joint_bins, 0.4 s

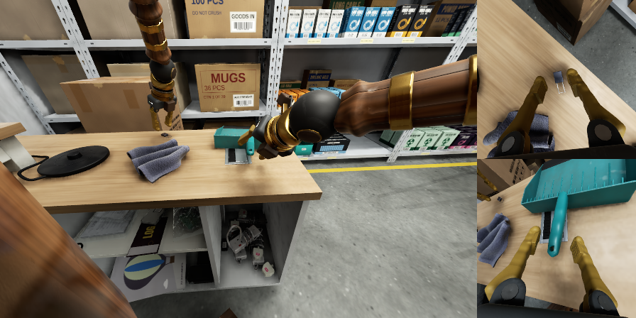R joints 81 -12 68 70 47 22 -84, 459 280 66, 31 73 -61, 46 -68 -57, 55. L joints 112 31 -31 71 -5 -27 -113, 401 685 50, -7 40 -91, 99 17 0, 36. Torso joints 225. Camera 153 60 267, 63 57 -54, 66 -75 -1

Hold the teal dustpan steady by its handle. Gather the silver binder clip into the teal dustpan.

128 116 117 108 146 116 119 53 112 134 137 113 128 128 127 93 128
